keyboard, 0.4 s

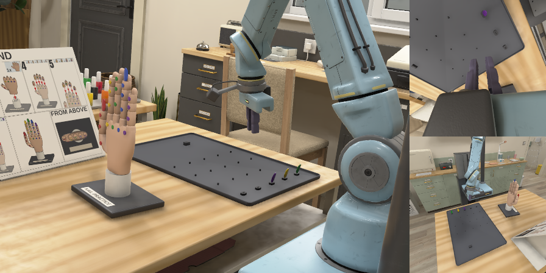R 144 320 1277, 14 99 7, 34 2 -94, 13. Base. Camera 466, 3 27 96, 100 -10 0

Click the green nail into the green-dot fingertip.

> d82 f54 w53 q21 l2
